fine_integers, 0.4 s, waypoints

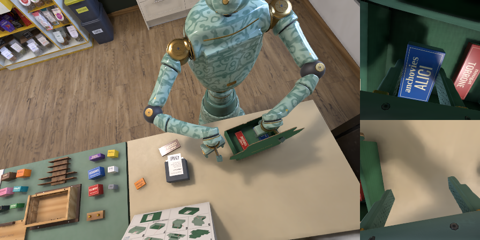R 470 -246 114, 8 2 -100, 21 -98 -1, 88. L 466 35 59, -1 1 -100, 2 -100 -1, 50. Base. Camera 687 -324 1061, -43 -3 -90, 31 93 -19
47037,-24582,11449,-31067,-3372,-1280,8776,46583,3478,5935,-31342,-344,226,4951,0,0,0

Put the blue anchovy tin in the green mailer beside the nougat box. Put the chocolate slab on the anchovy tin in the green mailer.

47745,-33879,11746,-30780,-4896,-1883,8776,46639,3449,2092,-31360,-340,168,4582,-2,-7,-2
